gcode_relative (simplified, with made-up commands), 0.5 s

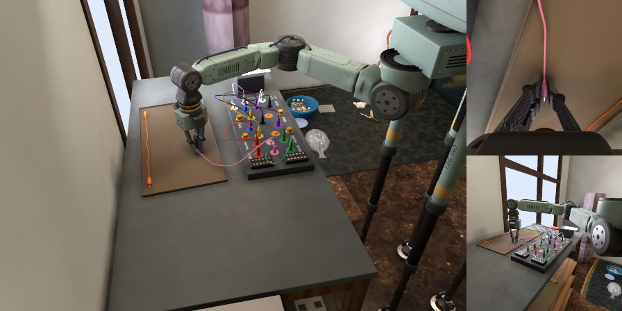R 783 -153 21, 0 0 -100, 86 51 0, 11. Base. Camera 782 781 728, -10 -77 -63, -98 17 -5

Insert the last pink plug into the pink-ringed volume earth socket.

G91 G1 X0.1 Y-0.6 Z33.9 A0.0 B0.0 C0.0 S9.9
